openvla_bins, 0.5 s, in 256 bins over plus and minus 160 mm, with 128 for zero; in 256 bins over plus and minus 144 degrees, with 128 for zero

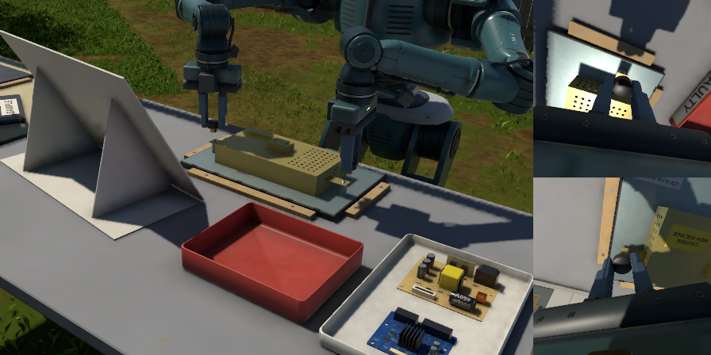R -112 -117 1223, -3 90 44, 98 10 -15, 25. L 150 -28 1059, -2 90 44, -46 38 -80, 25. Base. Camera 520, 3 -90 -44

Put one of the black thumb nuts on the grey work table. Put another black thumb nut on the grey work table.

94 112 162 128 143 135 0 175 140 110 128 142 135 0 128 128 128
